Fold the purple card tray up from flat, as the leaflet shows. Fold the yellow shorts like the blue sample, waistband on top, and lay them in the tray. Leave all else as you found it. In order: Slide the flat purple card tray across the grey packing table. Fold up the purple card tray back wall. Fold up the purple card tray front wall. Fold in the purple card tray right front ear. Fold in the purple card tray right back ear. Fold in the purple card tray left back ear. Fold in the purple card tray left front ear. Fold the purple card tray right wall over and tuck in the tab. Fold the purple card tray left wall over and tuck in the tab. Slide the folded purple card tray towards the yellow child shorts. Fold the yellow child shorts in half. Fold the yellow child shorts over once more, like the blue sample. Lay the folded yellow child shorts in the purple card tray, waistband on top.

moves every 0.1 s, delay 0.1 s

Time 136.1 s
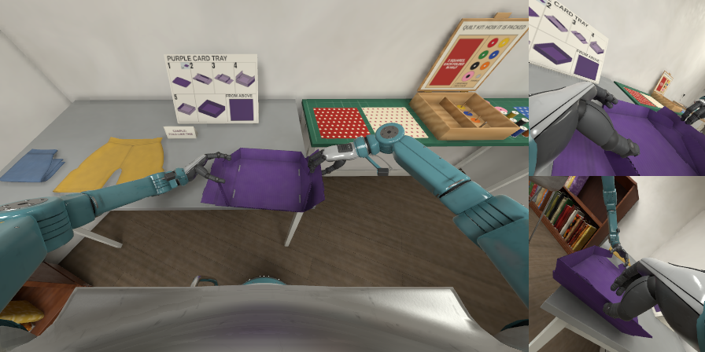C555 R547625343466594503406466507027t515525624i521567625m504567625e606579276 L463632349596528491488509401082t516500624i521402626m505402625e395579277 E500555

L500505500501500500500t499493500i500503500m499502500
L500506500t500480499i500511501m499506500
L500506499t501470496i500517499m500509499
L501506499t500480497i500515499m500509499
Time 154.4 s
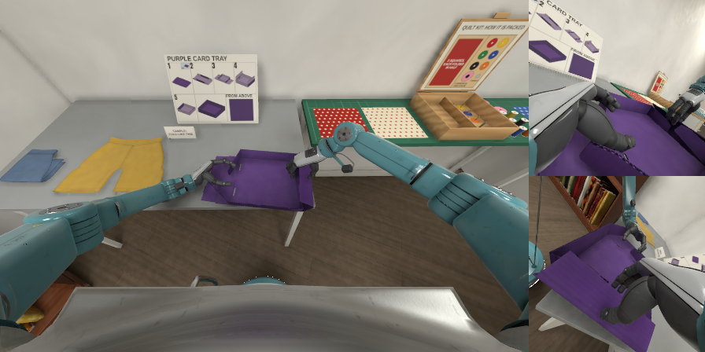C555 R534635345499600500401499511047t515516624i521578626m504578625e597576286 L467639349596528492487518403062t516491624i521415626m507413625e404586279 E500555

R508493499501500511500t499487501i500517500m500517500
R509491499501500511500t499482500i500513499m500513500
R509492500502500512500t500484499
R509494500502500514500t501491499i500503500
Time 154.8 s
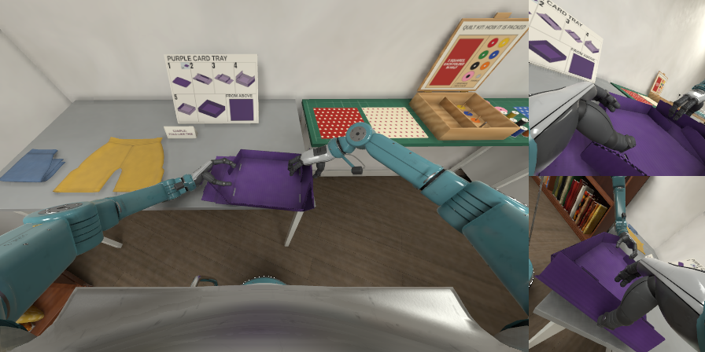C555 R536632344486599502402486511077t514502625i521594625m504594625e600577283 L467639349596528492487518403062t516491624i521415626m507413625e404586279 E500555

R508495500501500515500t501497500
R508496500501500514500t500501500
R508498500502500514500
R507501500502500515500t500501500
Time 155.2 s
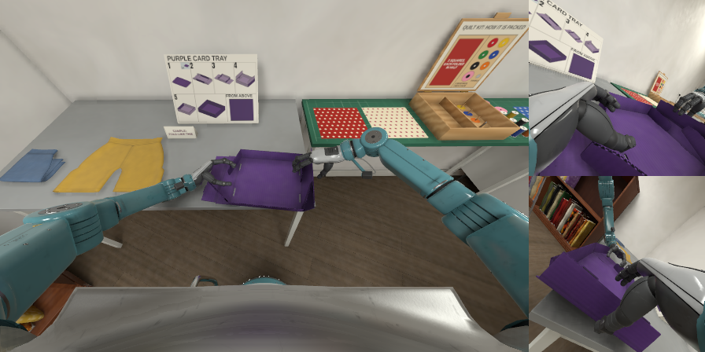C555 R540629344463593505408463510083t515497624i521596626m504596625e602582277 L467639349596528492487518403062t516491624i521415626m507413625e404586279 E500555

R507502500501500516500
R506502500501500515500
R505504500502500514500
R504506500502500514500
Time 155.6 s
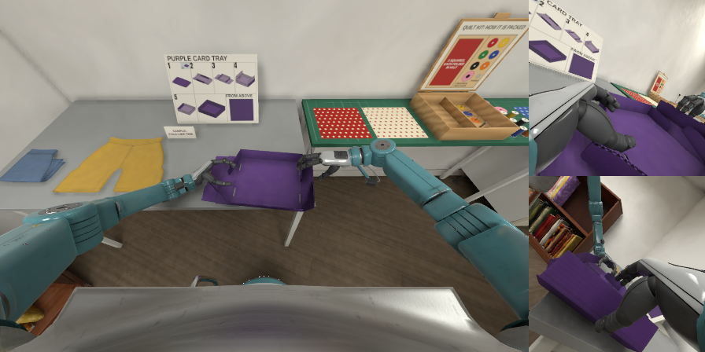C555 R541629344446584506417445509083t515497624i521596626m504596625e600585275 L467639349596528492487518403062t516491624i521415626m507413625e404586279 E500555

R504507500501500514500
R503507500501499513500
R499507501501500510500
R495507502501500507500
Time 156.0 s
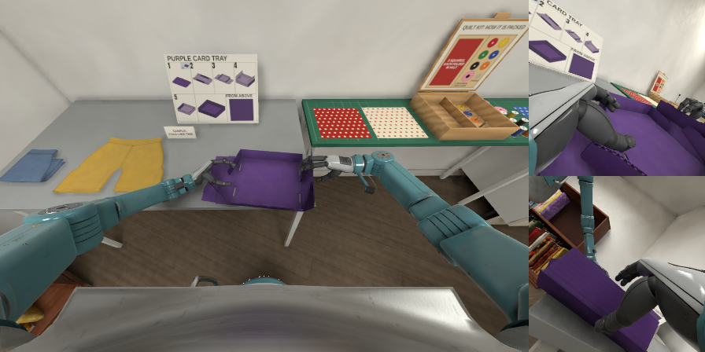C555 R542631344430571508429429507083t515497624i521596626m504596625e594589277 L467639349596528492487518403062t516491624i521415626m507413625e404586279 E500555

R493507501500500504500
R492506501500500504500
R492500501500500503500
R492493502500500502500
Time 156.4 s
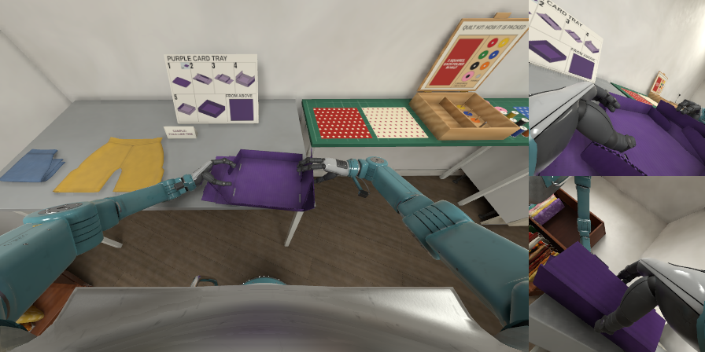C555 R539633344425565508435424507083t515497624i521596626m504596625e588590279 L467639349596528492487518403062t516491624i521415626m507413625e404586279 E500555

R493492502500500502500
R493495501
R493496501500500501500e502499500
R494496501500500501500t500502501
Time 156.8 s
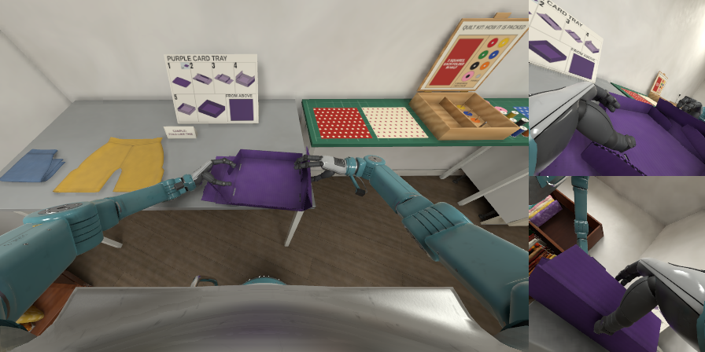C555 R536630344423564509437423507085t515496624i521596626m504596625e588590279 L467639349596528492487518403062t516491624i521415626m507413625e404586279 E500555

R494497501500500502500
R493498501t500503501
R492497501t500504501
R492497501500500501500t500505501
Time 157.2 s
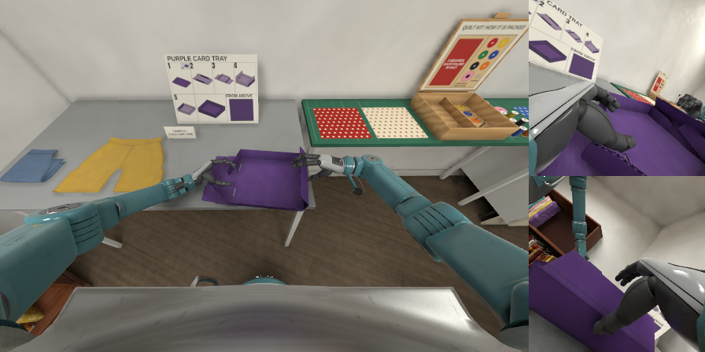C555 R533629345422563509438422507086t515495624i521596626m504596625e588591279 L467639349596528492487518403062t516491624i521415626m507413625e404586279 E500555

R495499501
Rt500506501
Rt500506500
hold
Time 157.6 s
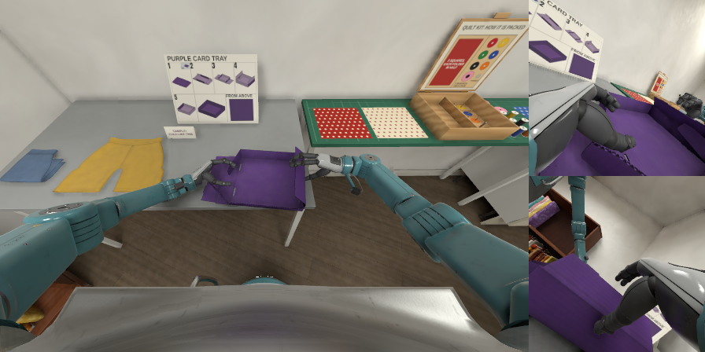C555 R532628345422562509438422507085t515496624i521596626m504596625e588591278 L467639349596528492487518403062t516491624i521415626m507413625e404586279 E500555

Rt500506500
R499501501501500501500t500503501i500498500m500497500
R501502500503502504500t500500501i500493500m500492500
R503503499504504506500i500489500m500488500
